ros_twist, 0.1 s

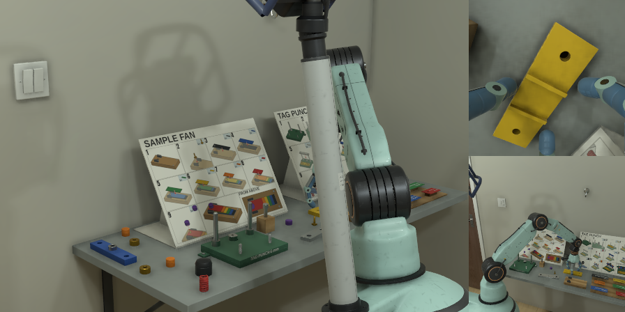R 399 -394 23, 1 -1 -100, 100 -3 1, 68, tips 0 -42 147, 37 22 146, -37 21 146. Base. Camera -838 1209 685, 69 -68 -25, -70 -71 0

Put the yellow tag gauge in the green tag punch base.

twist: {linear: {x: -0.006, y: 0.007, z: -0.025}, angular: {x: 0.00, y: 0.00, z: 0.00}}
gripper: {position: 0.049}
thumb: {thumb_x: 0.000, thumb_y: 0.046, thumb_z: 0.008}
index: {index_x: -0.040, index_y: -0.022, index_z: 0.000}
middle: {middle_x: 0.040, middle_y: -0.022, middle_z: 0.000}
cmd_vel: {linear: {x: 0.000, y: 0.000}, angular: {z: 0.00}}
